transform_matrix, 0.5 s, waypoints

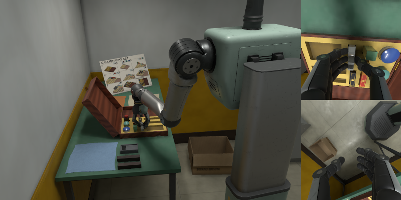R 470 -247 157, 0 0 -100, -77 64 0, 30, tips 0 -25 145, 23 23 147, 0 23 146, -23 23 146. L 565 335 61, 1 -6 -100, 17 98 -6, 13, tips 0 16 145, 23 -15 146, 0 -14 147, -23 -14 147. Base. Camera -769 545 858, 89 -18 -42, -22 -98 -4
right matrix: -0.644 -0.765 -0.002 0.470 -0.765 0.644 0.004 -0.247 -0.002 0.004 -1.000 0.157; gripper: 0.030; thumb: 0.000 -0.025 0.145; index: 0.023 0.023 0.147; middle: 0.000 0.023 0.146; ring: -0.023 0.023 0.146
left matrix: -0.985 0.173 0.005 0.565 0.173 0.983 -0.061 0.335 -0.016 -0.059 -0.998 0.061; gripper: 0.013; thumb: 0.000 0.016 0.145; index: 0.023 -0.015 0.146; middle: 0.000 -0.014 0.147; ring: -0.023 -0.014 0.147
base: 0.000 0.000 0.000

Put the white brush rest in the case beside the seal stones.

right matrix: -0.644 -0.765 -0.002 0.470 -0.765 0.644 0.003 -0.246 -0.001 0.004 -1.000 0.158; index: 0.023 0.023 0.146; middle: 0.000 0.023 0.147; ring: -0.023 0.022 0.146
left gripper: 0.020; thumb: 0.000 0.021 0.146; index: 0.023 -0.018 0.146; middle: 0.000 -0.018 0.147; ring: -0.023 -0.018 0.147
